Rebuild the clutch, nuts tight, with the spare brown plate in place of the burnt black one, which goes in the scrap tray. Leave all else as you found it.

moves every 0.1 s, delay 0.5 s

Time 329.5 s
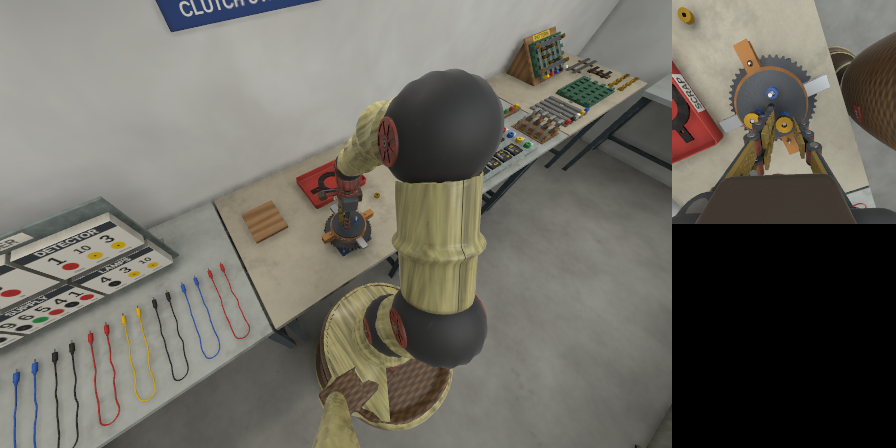C558 R509685366500600500540500408030e526540297

R500499499500445500500
R501499499500444500500
R501499499500444501500
R500498499500445501500
R501498499500445500500
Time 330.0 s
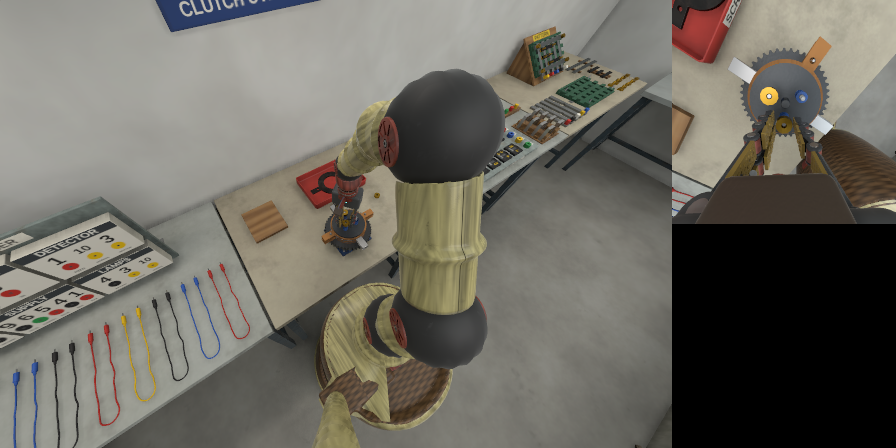C558 R509685366500600500597500476030e526540297

R501498499500444500500
R500499499500444500500
R500499500500445500500
R501499499500445501500
R501499499500445501500
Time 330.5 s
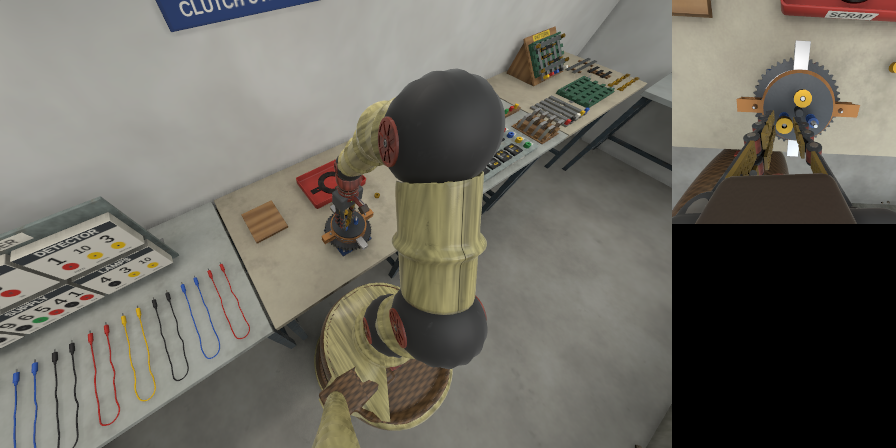C558 R509685366500600500563500578030e526540297

R501499499500444500500
R500498499500444500500
R500498499500445501500
R501498499500445501500
R501499499500448500500
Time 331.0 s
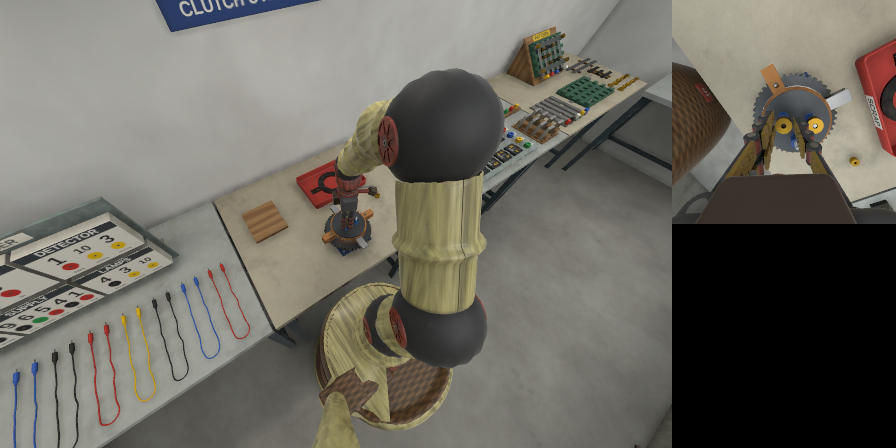C558 R509686366500600500476500597030e526540297

R501499499501467500500
hold
R500498499500498500500
hold
hold
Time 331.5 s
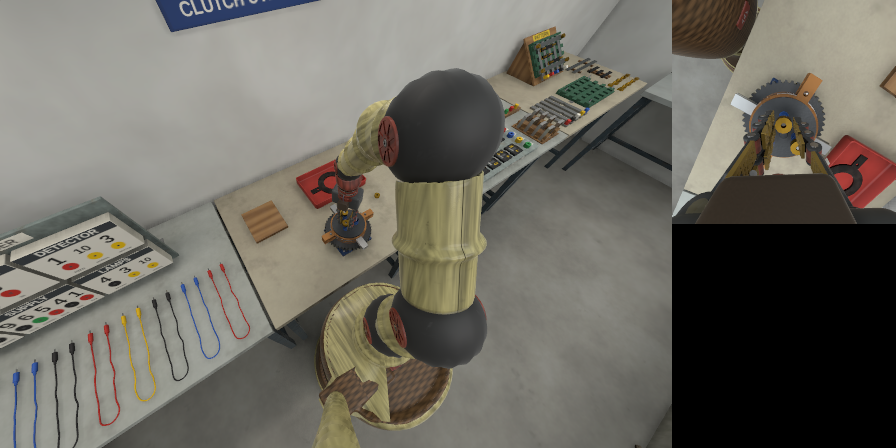C558 R509686366500600500402500522030e526540297

R501499499500502500489
R501499499500504500500
R501499499500509500500
R501498500500517500500
R500498499500532500500
